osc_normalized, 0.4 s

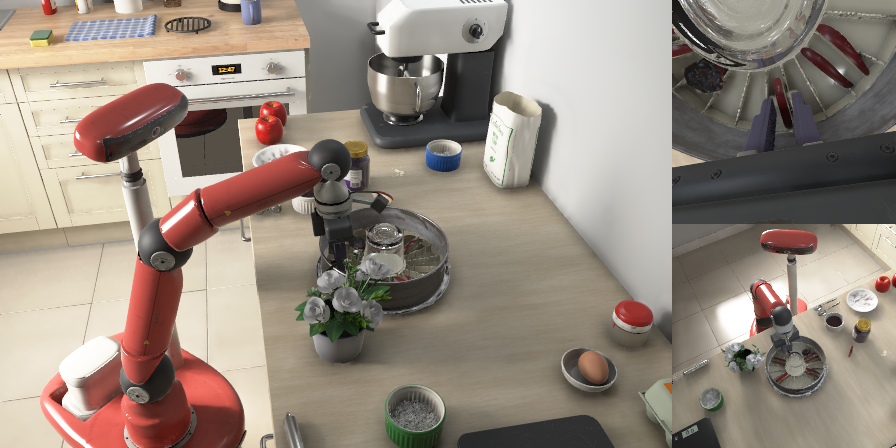R 398 262 937, 6 6 -100, 68 -73 0, 19. Camera 952 -533 1706, -47 67 -58, 82 57 -1

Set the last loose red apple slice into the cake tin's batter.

[-0.003, -0.008, 0.106, 0.055, -0.056, 0.000, 0.65]
